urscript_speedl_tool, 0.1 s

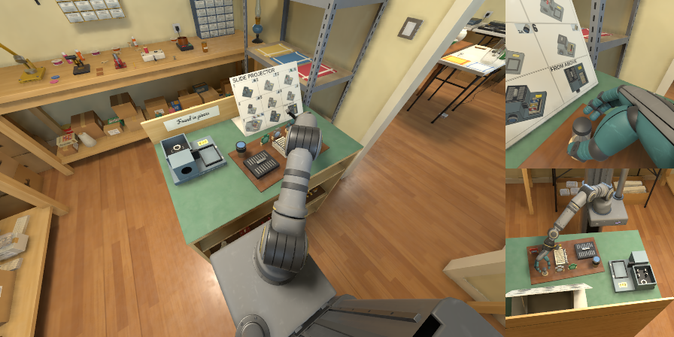R 206 578 762, -45 78 43, 69 0 73, 44, tips 13 11 105, 20 67 105, 5 68 105. Base. Camera 641, 0 79 62, 100 0 0

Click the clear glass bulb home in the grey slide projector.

speedl(in_tool([0.000, 0.000, 0.000, 0.00, 0.00, 0.00]), a=5)
rq_move(120)
set_thumb([-0.001, 0.016, 0.000])
set_index([-0.003, -0.020, -0.001])
set_middle([0.000, 0.000, 0.000])
set_base([0.000, 0.000, 0.00])
